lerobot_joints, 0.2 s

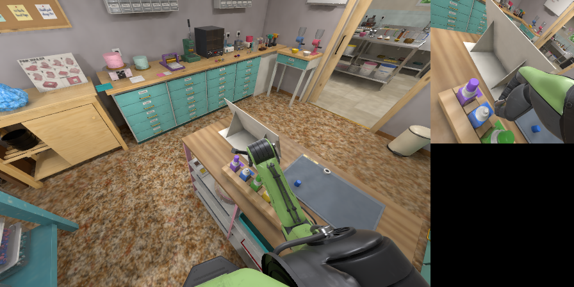R joints 9 24 127 -108 42, 460 -302 173, 0 0 -100, 77 -64 0, 5, tips 15 33 124, 16 60 126, 7 44 66, -10 41 59. Torso joints 793. Base. Head -17 46. Camera 128 -24 709, 66 -21 -72, -30 -95 0
{"j1.pos": 9.5, "j2.pos": 23.9, "j3.pos": 127.2, "j4.pos": -107.9, "j5.pos": 41.8, "grip.pos": 5, "thumb_x.pos": 15.3, "thumb_y.pos": 32.5, "thumb_z.pos": 124.3, "index_x.pos": 15.8, "index_y.pos": 60.2, "index_z.pos": 125.8, "middle_x.pos": 6.5, "middle_y.pos": 43.9, "middle_z.pos": 66.4, "ring_x.pos": -9.8, "ring_y.pos": 41.4, "ring_z.pos": 58.8, "t1.pos": 792.9, "forward.pos": 0.0, "left.pos": 0.0, "turn_left.pos": 0.0, "pan.pos": -17.3, "tilt.pos": 45.9}

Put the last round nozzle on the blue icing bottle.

{"j1.pos": 9.2, "j2.pos": 24.2, "j3.pos": 127.3, "j4.pos": -107.9, "j5.pos": 42.0, "grip.pos": 0, "thumb_x.pos": 15.9, "thumb_y.pos": 37.4, "thumb_z.pos": 122.5, "index_x.pos": 16.5, "index_y.pos": 54.5, "index_z.pos": 124.3, "middle_x.pos": 6.5, "middle_y.pos": 43.8, "middle_z.pos": 66.2, "ring_x.pos": -9.8, "ring_y.pos": 41.4, "ring_z.pos": 58.8, "t1.pos": 792.9, "forward.pos": 0.0, "left.pos": 0.0, "turn_left.pos": 1.8, "pan.pos": -17.2, "tilt.pos": 45.9}
